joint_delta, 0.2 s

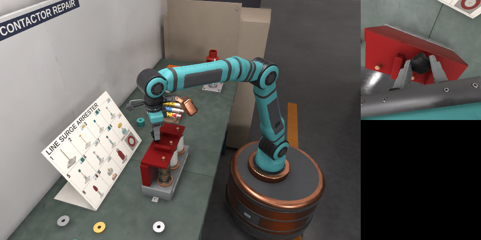R joints -30 18 65 0 97 -166, 729 388 211, 0 0 -100, 28 -96 0, 36. Camera 642 1196 878, -1 -80 -60, -100 2 -1

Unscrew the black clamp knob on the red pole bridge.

R500500500500501491464
